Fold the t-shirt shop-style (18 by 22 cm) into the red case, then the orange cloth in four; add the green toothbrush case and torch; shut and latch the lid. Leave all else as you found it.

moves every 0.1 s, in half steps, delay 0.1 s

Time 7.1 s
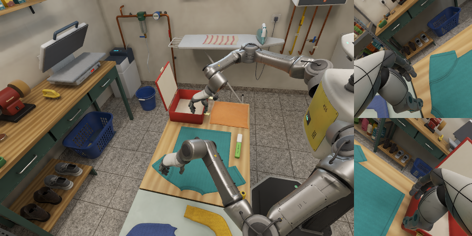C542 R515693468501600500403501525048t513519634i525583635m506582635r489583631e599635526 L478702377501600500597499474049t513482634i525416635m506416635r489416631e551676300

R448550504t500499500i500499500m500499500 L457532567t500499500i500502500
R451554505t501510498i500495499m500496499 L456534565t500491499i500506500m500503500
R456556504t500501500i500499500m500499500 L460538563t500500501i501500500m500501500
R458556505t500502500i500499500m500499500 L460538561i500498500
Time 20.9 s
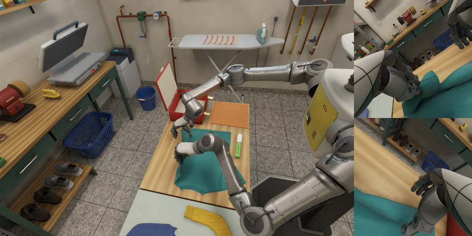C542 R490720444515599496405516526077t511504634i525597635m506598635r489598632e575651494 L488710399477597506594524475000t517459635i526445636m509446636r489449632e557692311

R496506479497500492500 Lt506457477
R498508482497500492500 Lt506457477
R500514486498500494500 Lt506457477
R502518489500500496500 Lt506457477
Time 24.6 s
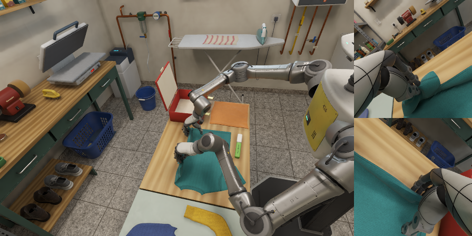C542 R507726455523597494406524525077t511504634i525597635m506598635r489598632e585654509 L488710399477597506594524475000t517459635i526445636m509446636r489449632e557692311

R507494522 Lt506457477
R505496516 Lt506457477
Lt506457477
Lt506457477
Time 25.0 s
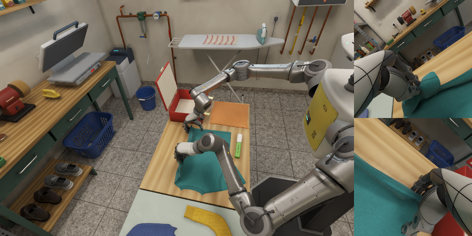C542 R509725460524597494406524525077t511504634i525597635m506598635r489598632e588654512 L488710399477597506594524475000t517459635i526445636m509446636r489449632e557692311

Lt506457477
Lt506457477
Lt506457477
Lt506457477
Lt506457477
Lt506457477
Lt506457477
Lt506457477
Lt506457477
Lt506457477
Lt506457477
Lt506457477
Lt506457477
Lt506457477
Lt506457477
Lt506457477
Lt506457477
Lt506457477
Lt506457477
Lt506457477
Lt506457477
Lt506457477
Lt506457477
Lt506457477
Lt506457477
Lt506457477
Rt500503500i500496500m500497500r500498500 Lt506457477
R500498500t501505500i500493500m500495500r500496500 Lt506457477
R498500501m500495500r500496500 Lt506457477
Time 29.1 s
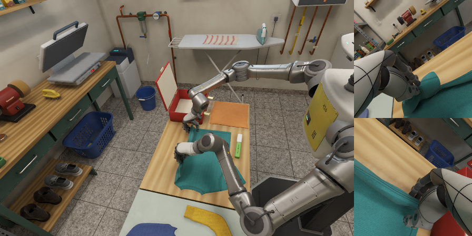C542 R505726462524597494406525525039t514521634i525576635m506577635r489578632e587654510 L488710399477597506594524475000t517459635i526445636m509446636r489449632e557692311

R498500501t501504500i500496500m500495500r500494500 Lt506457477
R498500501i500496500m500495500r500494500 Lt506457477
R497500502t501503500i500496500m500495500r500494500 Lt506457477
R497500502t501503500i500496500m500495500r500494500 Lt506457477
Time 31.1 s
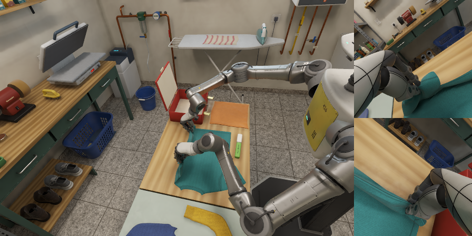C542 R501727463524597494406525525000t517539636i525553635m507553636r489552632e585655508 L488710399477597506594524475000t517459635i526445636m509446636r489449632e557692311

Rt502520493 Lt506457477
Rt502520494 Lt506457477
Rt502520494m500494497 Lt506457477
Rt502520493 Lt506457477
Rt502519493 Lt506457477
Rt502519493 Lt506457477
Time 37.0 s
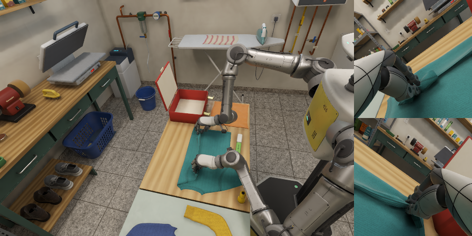C542 R514728460461592510411460524000t517540636i525552635m507552636r489551632e570616486 L507728394461592510588540476000t517458635i526445636m509446636r489449632e578707300

R486498504497500492500t502520493 L492498503500500496500t506458477
R490498504498500494500t502520493 L495498503t506458477
Rt502520493 L499498503499500498500t506458477
Rt502520493 Lt506458477
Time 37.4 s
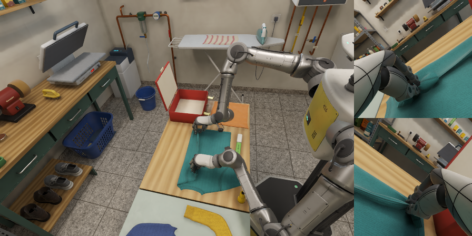C542 R511729460466594509409465524000t517540636i525552635m507552636r489551632e570614486 L505728395463593510589538476000t517458635i526445636m509446636r489449632e576706302

Rt502520493 Lt506458477
Rt502520493 Lt506458477
Rt502520493 Lt506458477
R503498501499500498500t502518494i498493497m500496497r500501500 Lt505460478i494521489m496513492r500498500
R504498500t500505497i500505501m500507500r499509501 L504498500499500498500t502480491i497505497m498499497r499487501
R504496500500500496500t498488499i501520502m500525502r500520501 L508496497500500496500t497510499i500484500m499481500r500476501
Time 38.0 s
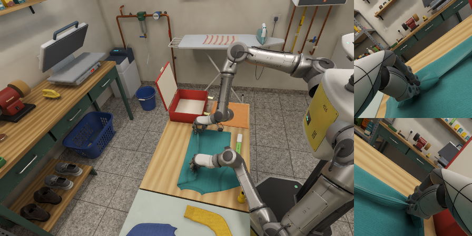C542 R511729460467594509409466524000t517540636i525552635m507552636r489552632e571614486 L505728395464593509590537476000t517458635i526445636m509446636r489449632e576706302

R506496498498500494500t497481499i502529502m499526500r500524500 L508496497500500496500t496525500i500477500m499473500r500475500
R506496498498500494500t497480500i500525499m499517499r500522499 L508496497498500494500t495529500i499479499m498479499r500485499
R509496499500500496500i498513498m500509498r500512499 L507496500t497517500i499484499m498487499r500489499
R507496500500500496500t499496499 L507496500498500497500t499505500i500493500
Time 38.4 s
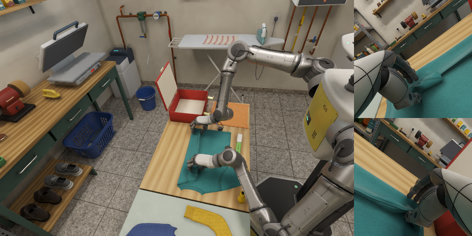C542 R512728460470595508408469525038t514523635i527578637m506578636r489577632e571612486 L507728394467594509591534476039t514478634i525423636m508421636r489422632e576706301

R507496500497500495500t500499500 L507496500498500494500t500499500
R506496498497500495500 L507494500498500494500t500499500
R506496498498500494500e502498503 L507496500498500494500
R506496498500500496500e505502511 L506496498e488492500
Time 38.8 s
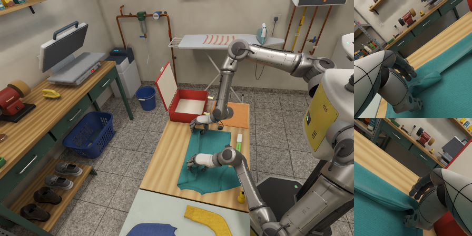C542 R514728460474596507407473525046t513519634i524582635m507582635r489582631e571610486 L508728394471595508592530475049t513482634i525416636m506416635r489416631e575705302

R507496500500500496500e506506517 L506496498498500497500e490490499
R507498500498500494500e506504517 L509496499498500494500
R506496498497500495500e504502510 L509496499498500494500
R507498500497500495500e501500502 L508496497498500494500
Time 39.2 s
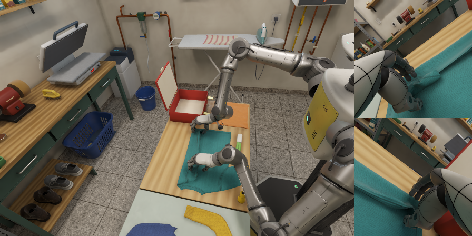C542 R515728460478597506406477525046t513519634i524582635m507582635r489582631e573610489 L509727394474596507593527475050t513482634i525416636m506416635r489416631e573704301

R506496498500500496500 L506496498
R506496498500500496500 L506496498498500497500
R506496498498500494500 L506496498497500495500
R506496501 L507496500
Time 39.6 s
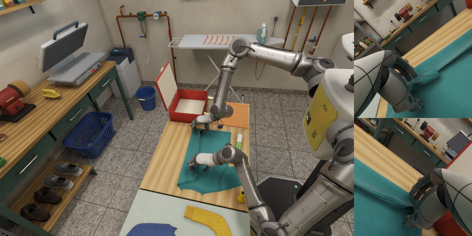C542 R516727459481598505405480525046t513519634i524582635m507582635r489582631e573609489 L510727393478597506594523475050t513482634i525416636m506416635r489416631e573703302

R504498500499500498500 L506496501501500497500
hold
hold
R503498501
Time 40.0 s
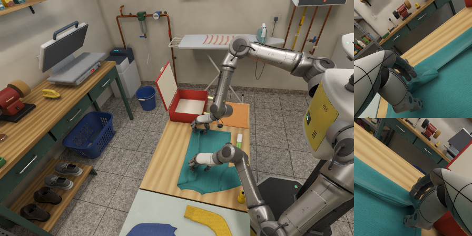C542 R516727459483598504405483526046t513519634i524582635m507582635r489582631e573608489 L511727393480598506595521475050t513482634i525416636m506416635r489416631e572703302

hold
hold
R504498502
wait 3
R501498502500500496500 L491498501498500497500
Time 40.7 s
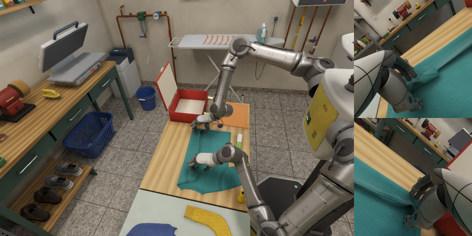C542 R517727459483598504405483526046t513519634i524582635m507582635r489582631e573608489 L511727393480598506595521475050t513482634i525416636m506416635r489416631e572703302

R502498503497500492500 L478496502497500492500
R502498506498500489500 L466494502496500486500
R503498508496500486500e504496507 L464494504495500482500
R502498506495500484500e508500516 L470494505494500480500
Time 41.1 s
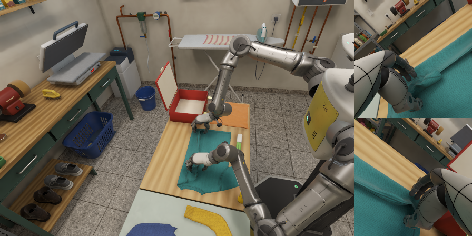C542 R517727460488599503404488526046t513519634i524582635m507582635r489582631e573607489 L507726393486599504596515474050t513482634i525416636m506416635r489416631e568700304

R503498508494500480500e509502518 L482496505493500478500
R504500510493500474500e507502515 L488504503493500474500
R504502507492500472500e505504511 L494512502492500472500
R504502502493500481500e504512514 L503510501494500480500
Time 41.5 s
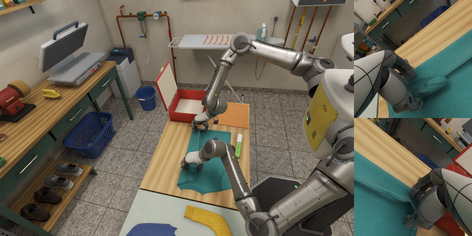C542 R518728461503600500404503526046t513519634i524582635m507582635r489582631e575606492 L502727394503600499597497474050t513482634i525416636m506416635r489416631e561695308

R508500502495500489500e505518518 L511502498497500488500
R516500499 L523498495
R518500495e506514517 L533498493
R520500494e507516519 L541500490
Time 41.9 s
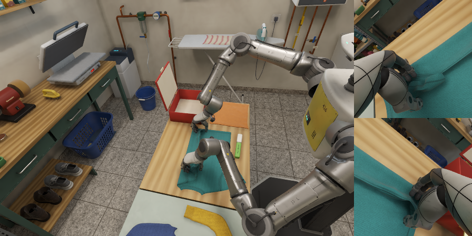C542 R519728462513599496404514526046t513519634i524582635m507582635r489582631e577607495 L505728394514599496596486474050t513482634i525416636m506416635r489416631e560694310

R520500494e506514517 L542498492
R520500494 L542498492
R518500495 L541500493
R516498495 L537500495
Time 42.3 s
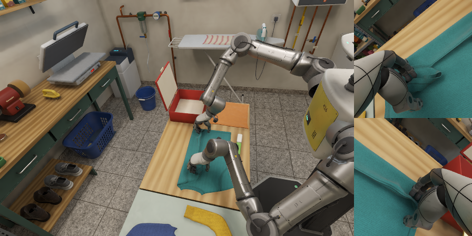C542 R523729461513599496404514526046t513519634i524582635m507582635r489582631e578609499 L513728392513599497596486475050t513482634i525416636m506416635r489416631e563697307

R516498495 L537500495
R517500497 L536500496
R517500497 L535500495
R515500498 L535500495e508504490
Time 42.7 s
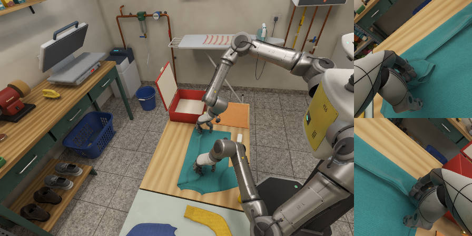C542 R526729460513599496404514526046t513519634i524582635m507582635r489582631e578609500 L521729391513599497596486475050t513482634i525416636m506416635r489416631e566699305

R517500497 L536500494
R517500497 L536498494
R516498495 L536500494
R516498495 L535500495
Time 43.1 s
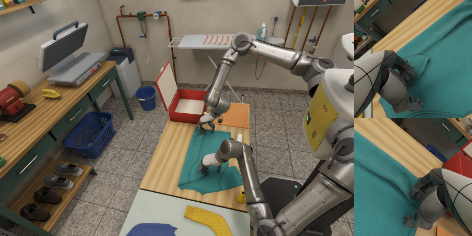C542 R529729459513599496404514526046t513519634i524582635m507582635r489582631e579609500 L528729390513599497596486475050t513482634i525416636m506416635r489416631e569701303

R517498497 L533498493
R517498497 L535498492
R517498497 L535498492
R514498496 L527498495
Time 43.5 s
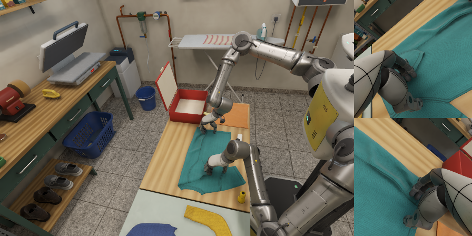C542 R532729458513599496404514526046t513519634i524582635m507582635r489582631e579608501 L535729388514599497596486475050t513482634i525416636m506416635r489416631e572703301

R512498497 L521500496
hold
Ri501500500
hold
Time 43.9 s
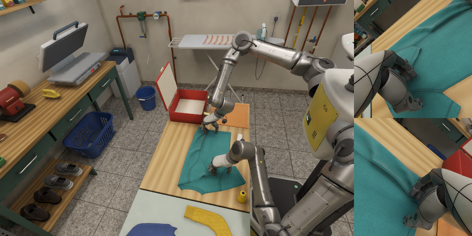C542 R534729458513599496404514526046t513519634i524582635m507582635r489582631e580608501 L539729387514599497596486474050t513482634i525416636m506416635r489416631e574704300

L502498499
hold
hold
R502500499
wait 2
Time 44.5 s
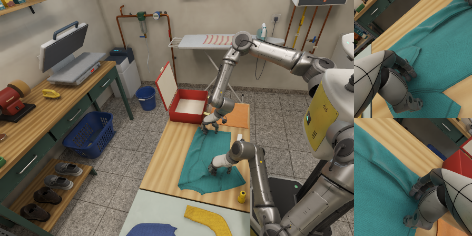C542 R534729458513599496404514526046t513519634i525582635m507582635r489582631e580608501 L539729387514599496596486475050t513482634i525416636m506416635r489416631e574704300

R502498499
Ri499500500
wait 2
R498500501
R492502503
R488502503
R486500504i501500500
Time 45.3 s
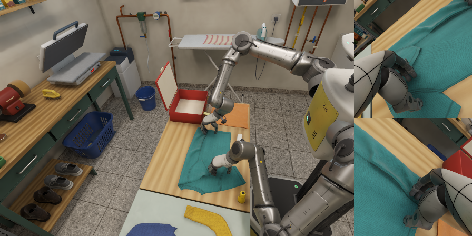C542 R533729458513599496404514526046t513519634i524582635m507582635r489582631e579609501 L539729387514599496596486475050t513482634i525416636m506416635r489416631e574704300

R486498504
R486498504
R486498504
R486500504
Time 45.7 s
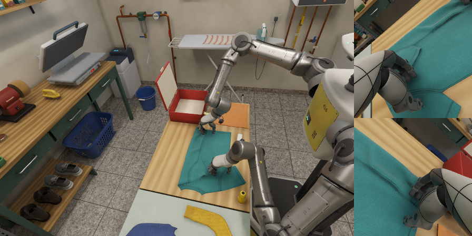C542 R529729458513599496404514526046t513519634i525581635m507582635r489582631e579609500 L539729387514599496596486475050t513482634i525416636m506416635r489416631e574704300

R484500505
R487498506
R490498504
R495498503
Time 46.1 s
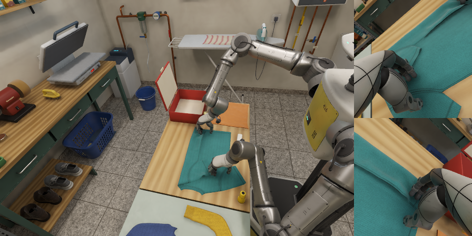C542 R526729459514599496404514526046t513519634i525581635m507582635r489582631e578610500 L539729387514599496596486475050t513482634i525416636m506416635r489416631e574704300

hold
hold
hold
R494498502
R488498503
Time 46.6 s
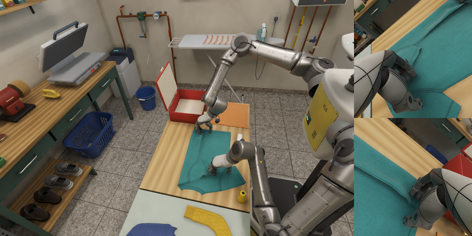C542 R525729460513599496404514526046t513519634i525581635m507582635r489582631e578610500 L539729387514599496596486475050t513482634i525416636m506416635r489416631e574704300

hold
hold
hold
L503498501
R503492501t500497500i500504500m500503500r500504500 L503494501t501496500i500504500m500503500r500504500
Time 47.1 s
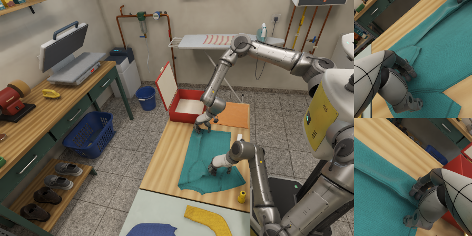C542 R523729460513599496404514526046t513519634i525581635m507582635r489582631e578610499 L539729387514599496596486475050t513482634i525416636m506416635r489416631e574704300

R503480501502500503500t499494499i500507500m500507500r500507500 L503484498499500503500t500495500i500503500m500501500
R504468500502500506500t499491499i500510500m500509500r500510500e506476498 L508478495500500504500t501482497i499510498m500505499
R508460497501500509500t499491500i500508500m500508500r500509500 L516476492502500506500t500499500i500501500m500502500
R515462490504500510500m500505500 L523480488503500508500t500493499i500505499m500503500e505496485
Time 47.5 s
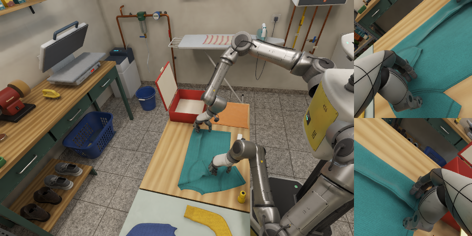C542 R523726460511599497404512526059t513514634i525588635m507588635r489589631e579607499 L540726387512599497596487475039t514475634i525421635m506418635r489420632e574703300

R520470480505500511500 L529490486503500508500t499507502i500497501m500500501
R527480468503500512500 L536498482503500508500t499505501
R533484458503500512500 L542502481501500509500
R536486451505500511500 L542500481501500509500
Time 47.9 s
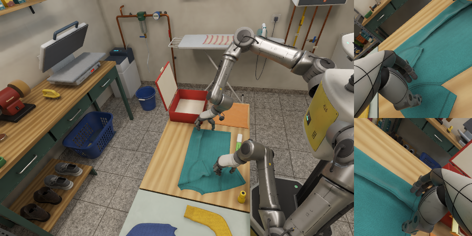C542 R527719457503600499404503526069t512508634i525593635m507593635r489594631e580603499 L545724384506600499596493474038t514476634i525422635m506420635r489420631e577704296

R536490449505500511500 L539502483503500508500
R535494450502500511500 L533504489503502508500e554532496
R533496455501500509500 L528506492e584560520
R532498456503500508500 L525508491499500503500e584558525
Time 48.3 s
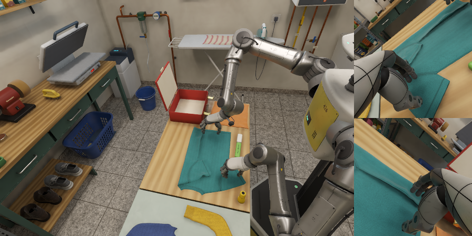C542 R533717446494600501404494526069t512508634i525593635m507593635r489594631e577604495 L553725380500600500597500474041t514478634i524421636m506420635r489420631e586708293

R530498457504500510500 L521512492499498503500e559534510
R528498454504500510500 L516516495e534514498
R528500454502500511500 L512520497501500502500e521506492
R527500460503498512500 L508520497e515502490
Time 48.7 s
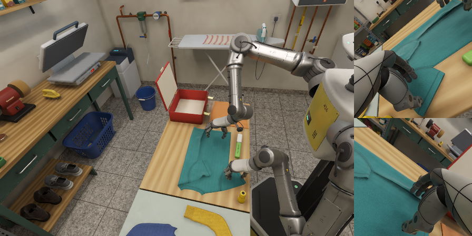C542 R539717437488599503404487526069t512508634i525593635m507593635r489594631e573607487 L557727379498600500597502474041t514478634i524421636m506420635r489420631e599716295

R523500469505500511500 L504520500e512500493
R514500481503500508500 L503514501
R507500493 L503506501
hold
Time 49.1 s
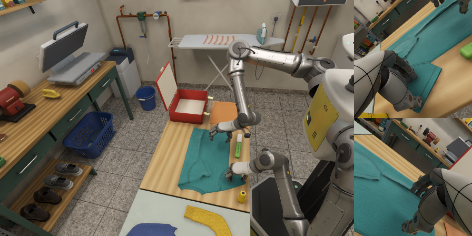C542 R543717430480598505405480525069t512508634i525593635m507593635r489594631e569611480 L557731378498600501597502474041t514478634i524421636m506420635r489420631e603717293

hold
hold
hold
L499500503t500497500i500503500m500502500r500502500
L497500502t501494500i500506500m500505500r500505500
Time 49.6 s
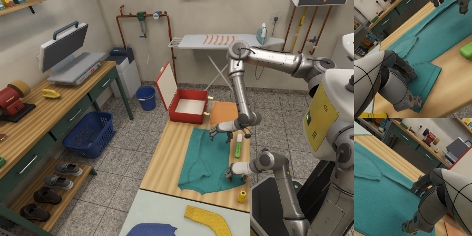C542 R543717430480598505405479525069t512508634i525593635m507593635r489594631e569611480 L557731378498600501597502474041t514478634i524421636m506420635r489420631e603717293

L495500503m500505500r500505500
L495500503t501495500i500506500m500505500r500505500
L497500502t501495500i500506500m500505500r500505500
L497500502t501495500i500506500m500505500r500505500
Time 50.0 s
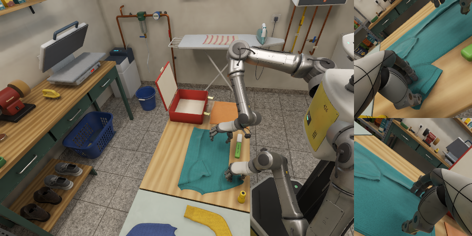C542 R543717430480598505405479525069t512508634i525593635m507593635r489594631e569611480 L556731379498600501597502474029t515473634i525428636m506426635r489426631e602716293

L495500503t501495500i500506500m500505500r500505500
L494500502t501495500i500507500m500505500r500505500
L496500500t501495500i500507500m500505500r500505500
L497500502t501495500i500507500m500505500r500506500
